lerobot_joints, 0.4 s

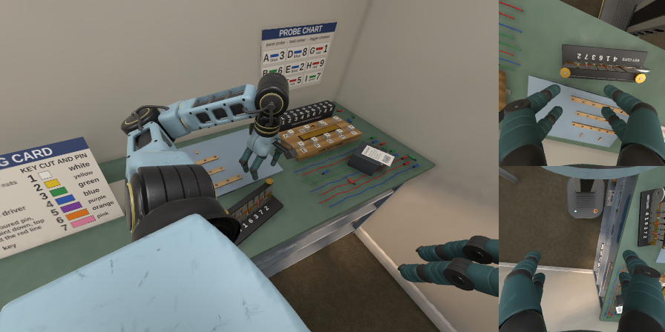R joints 128 29 -82 115 131 -98 2, 282 -43 406, 0 0 -100, 0 100 0, 112, tips 19 -66 131, 19 66 131, -19 66 131, -19 -66 131. L joints -25 76 39 137 -92 113 -128, 306 365 231, -3 8 -100, -97 -24 0, 60, tips 18 38 131, 19 -38 131, -19 -38 131, -19 38 131. Torso joints 769. Base. Head 59 47. Camera 93 70 619, 35 58 -73, 86 -51 0
{"right_j1.pos": 127.5, "right_j2.pos": 28.7, "right_j3.pos": -81.6, "right_j4.pos": 115.0, "right_j5.pos": 131.5, "right_j6.pos": -98.2, "right_j7.pos": 1.9, "right_grip.pos": 100, "right_thumb_x.pos": 18.6, "right_thumb_y.pos": -65.8, "right_thumb_z.pos": 131.2, "right_index_x.pos": 18.6, "right_index_y.pos": 65.7, "right_index_z.pos": 131.2, "right_middle_x.pos": -18.6, "right_middle_y.pos": 65.7, "right_middle_z.pos": 131.2, "right_ring_x.pos": -18.6, "right_ring_y.pos": -65.7, "right_ring_z.pos": 131.2, "left_j1.pos": -24.9, "left_j2.pos": 75.9, "left_j3.pos": 39.4, "left_j4.pos": 136.9, "left_j5.pos": -91.9, "left_j6.pos": 112.7, "left_j7.pos": -127.7, "left_grip.pos": 54, "left_thumb_x.pos": 18.4, "left_thumb_y.pos": 38.3, "left_thumb_z.pos": 131.2, "left_index_x.pos": 18.6, "left_index_y.pos": -37.8, "left_index_z.pos": 130.8, "left_middle_x.pos": -18.6, "left_middle_y.pos": -37.5, "left_middle_z.pos": 131.2, "left_ring_x.pos": -18.6, "left_ring_y.pos": 38.2, "left_ring_z.pos": 131.0, "t1.pos": 769.3, "forward.pos": 0.0, "left.pos": 0.0, "turn_left.pos": 0.0, "pan.pos": 59.2, "tilt.pos": 47.0}

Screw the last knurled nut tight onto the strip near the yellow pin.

{"done": true}
